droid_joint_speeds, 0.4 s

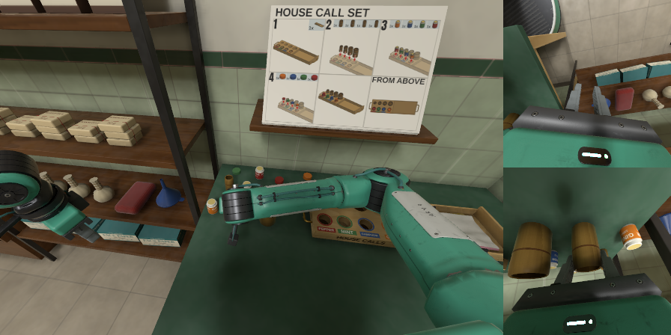R joints 71 23 -90 117 31 -96 96, 563 -30 896, 64 -6 -76, 10 100 1, 48. L joints 111 76 -107 132 90 -84 19, 439 340 999, 13 -1 -99, 59 81 7, 24. Torso joints 615. Base. Head -8 40. Camera 139 -10 1416, 76 -11 -65, -14 -99 0

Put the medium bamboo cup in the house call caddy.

[0.03, 0.02, 0.05, 0.39, 0.09, -0.31, 0.14, 0.59, 0.00, 0.00, 0.00, 0.00, 0.00, 0.00, 0.00, 0.78, -0.001, 0.000, 0.000, 0.000, 0.00, 0.00]
